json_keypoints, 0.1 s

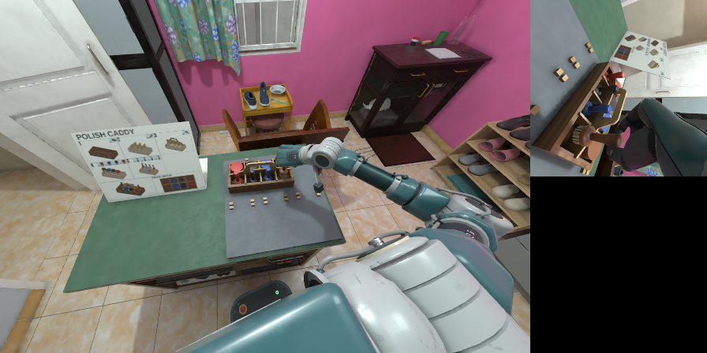R 505 -271 159, 55 -23 -80, 37 93 -1, 8, tips 16 30 124, 15 60 126, 6 45 62, -11 43 56, -22 42 51. Base. Head -22 55. Camera 119 -32 701, 53 -21 -82, -38 -93 0
{"arm": {"points": [438.8, -242.9, 255.1, 500.2, -283.9, 159.4, 510.5, -258.4, 159.1], "thumb": [15.7, 30.2, 124.3], "index": [15.4, 60.3, 125.9], "middle": [6.4, 45.1, 62.3], "ring": [-10.6, 42.9, 55.9], "little": [-21.9, 41.5, 51.2]}, "base": [0.0, 0.0, 0.000], "head": [-0.385, 0.960]}

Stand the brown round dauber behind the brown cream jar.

{"arm": {"points": [437.9, -243.5, 238.4, 500.7, -281.0, 142.7, 508.2, -262.4, 142.5], "thumb": [17.0, 40.9, 121.4], "index": [17.5, 49.1, 122.5], "middle": [6.3, 44.6, 63.0], "ring": [-10.8, 43.2, 55.4], "little": [-21.3, 41.0, 51.7]}, "head": [-0.383, 0.960]}
